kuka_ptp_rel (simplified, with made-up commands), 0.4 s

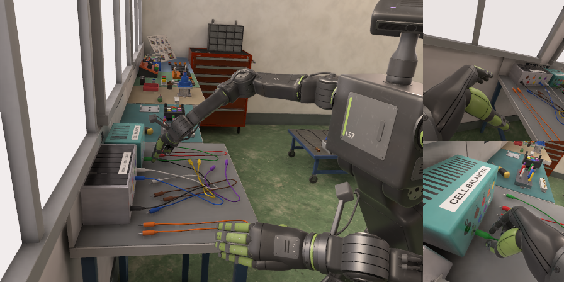R joints 85 60 -114 75 -133 69 -30, 541 -569 38, 43 -12 -89, -27 -96 0, 5, tips 15 32 124, 17 61 125, 7 43 70, -10 41 61, -22 40 54. L joints 31 50 -26 99 101 -43 14, 527 161 191, -2 -85 -53, -96 17 -23, 96, tips 15 12 123, 21 -106 124, 4 -106 125, -13 -107 122, -28 -104 102. Torso joints 458. Base. Camera 833 653 602, -37 -86 -36, -92 38 6

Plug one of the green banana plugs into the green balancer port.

R: PTP_REL {A1 -0.10, A2 0.10, A3 -0.02, A4 -0.03, A5 -0.06, A6 -0.16, A7 0.01}
R: GRIP(6.4)
R: SET_index({index_x -1.0, index_y 0.8, index_z 0.2})
R: SET_middle({middle_x 0.0, middle_y 0.0, middle_z 2.7})
R: SET_ring({ring_x 0.1, ring_y -0.4, ring_z 2.4})
R: SET_little({little_x 0.4, little_y -0.8, little_z 2.0})
